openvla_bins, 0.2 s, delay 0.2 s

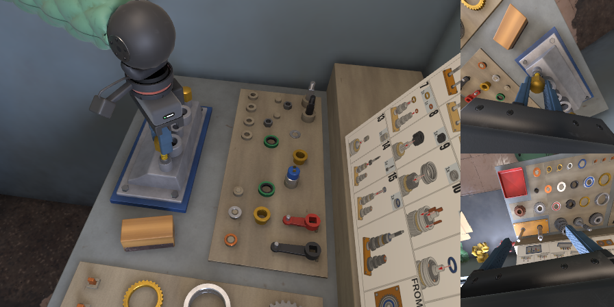R -94 290 12, -2 65 76, 6 -75 65, 110. L -122 -22 637, -2 65 76, -52 -65 55, 25. Base. Camera 601, 2 -65 -76

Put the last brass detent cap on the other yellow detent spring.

128 128 128 128 128 128 255 128 130 130 128 128 128 0 128 128 128
